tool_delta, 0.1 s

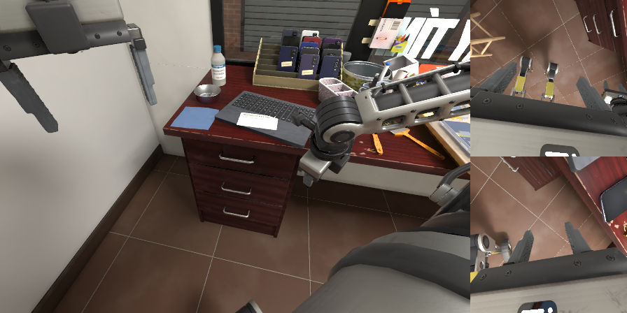R 202 384 344, 17 94 30, 69 -34 64, 58. L -172 139 239, 0 100 0, 85 0 53, 110. Camera 580, 0 69 72, 100 0 0

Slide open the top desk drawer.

R510490532491504496491 L500500500
